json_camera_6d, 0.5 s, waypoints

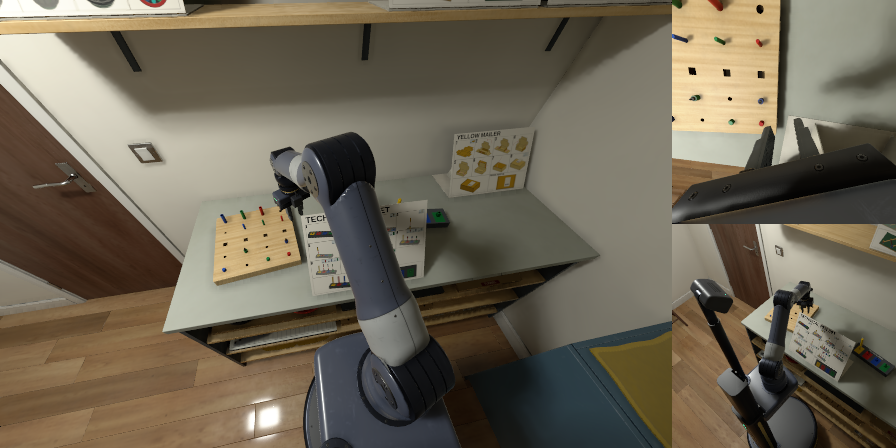R -146 -35 809, 0 64 77, 80 -46 38, 30. Base. Head -9 49. Camera 1598, 0 -65 -76
{"arm": {"position": [-0.146, -0.035, 0.809], "rotation": [-0.597, -0.617, 0.514, 0.802, -0.457, 0.384], "gripper": 0.030}, "base": [0.000, 0.000, 0.000], "head": [-0.164, 0.861]}

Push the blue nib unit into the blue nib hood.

{"arm": {"position": [-0.200, 0.022, 0.853], "rotation": [-0.582, -0.620, 0.526, 0.813, -0.446, 0.374], "gripper": 0.030}, "base": [0.000, 0.000, 0.000], "head": [-0.163, 0.861]}
